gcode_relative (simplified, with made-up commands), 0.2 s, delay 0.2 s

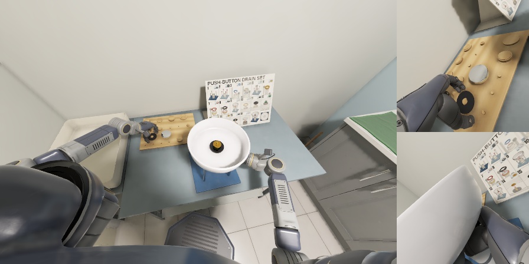R 403 6 138, -42 90 -14, 91 42 0, 15, tips 15 27 124, 15 67 125, 7 46 63, -10 43 56, -22 42 51. L 499 394 25, 0 0 -100, -99 14 0, 64, tips 15 -8 124, 24 -86 125, 7 -86 125, -10 -40 66, -21 -39 60. Base. Head 13 52. Camera 106 18 659, 60 14 -79, 23 -97 0

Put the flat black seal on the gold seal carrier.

T1 G91 G1 X0.0 Y0.0 Z0.0 A0.0 B0.0 C0.0 S0.4
T2 G91 G1 X0.0 Y0.0 Z0.0 A0.0 B0.0 C0.0 S49.2
T2 M100 (thumb) 0.1 2.5 0.1
T2 M100 (index) 0.0 3.6 0.0
T2 M100 (middle) 0.0 -2.2 0.1
